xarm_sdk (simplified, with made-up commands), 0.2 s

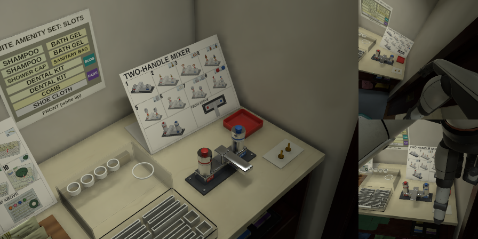R 387 -98 513, 0 0 -100, 100 0 0, 136, tips 21 -16 175, 33 148 177, 9 149 178, -14 57 94, -30 55 85. Base. Camera -51 634 964, 74 -22 -64, -33 -94 -6
arm.set_servo_cartesian([387.0, -97.9, 512.8, 179.9, -0.2, 89.9])
arm.set_gripper_position(850)
arm.move_thumb(21.4, -15.8, 175.2)
arm.move_index(33.4, 148.2, 177.1)
arm.move_middle(8.8, 149.2, 178.0)
arm.move_ring(-14.1, 56.8, 94.3)
arm.move_little(-30.3, 55.2, 84.8)
base.move(0.0, 0.0, 0.0)

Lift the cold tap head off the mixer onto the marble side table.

arm.set_servo_cartesian([386.9, -97.8, 513.1, 179.9, 0.0, 90.0])
arm.move_thumb(21.2, -15.5, 175.3)
arm.move_index(33.5, 148.3, 177.0)
arm.move_middle(8.3, 149.2, 177.9)
arm.move_ring(-14.2, 56.6, 94.4)
arm.move_little(-29.8, 55.3, 85.1)
base.move(54.8, 17.7, 6.4)
